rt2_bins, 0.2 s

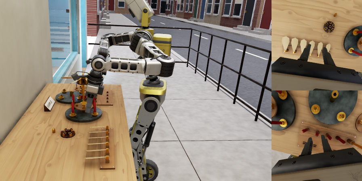R 333 60 114, 15 14 -98, 66 -75 0, 30. L 223 581 172, 21 4 -98, 18 -98 -1, 40. Base. Camera -89 1555 610, 10 -94 -33, -99 -13 5

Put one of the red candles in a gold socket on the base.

0 129 129 116 128 128 128 185 128 128 128 128 128 128 162 128 128 128
